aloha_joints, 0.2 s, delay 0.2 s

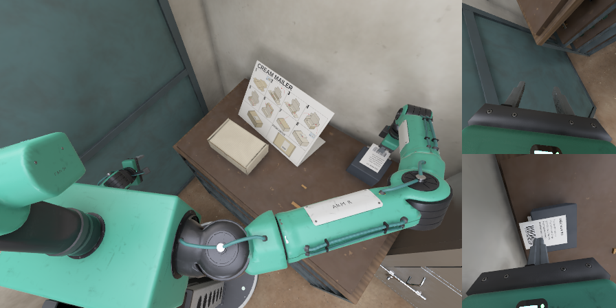R joints 91 70 -121 55 108 -67 105, 542 -745 147, -2 0 -100, -84 54 1, 0. L joints -20 40 -24 139 -12 -74 -33, 392 272 111, 69 12 -71, -70 -14 -70, 59. Torso joints 812. Base. Camera 55 -333 1004, 42 19 -88, 16 -98 -14
[-0.354, 0.691, -0.424, 2.429, -0.217, -1.293, -0.573, 0.54, 1.584, 1.214, -2.108, 0.965, 1.889, -1.161, 1.827, 0.00, 0.812, 0.000, 0.000, 0.000]

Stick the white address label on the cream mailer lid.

[-0.354, 0.691, -0.424, 2.428, -0.217, -1.292, -0.573, 0.54, 1.548, 1.174, -2.100, 0.893, 1.936, -1.214, 1.785, 0.36, 0.812, 0.000, 0.000, 0.000]
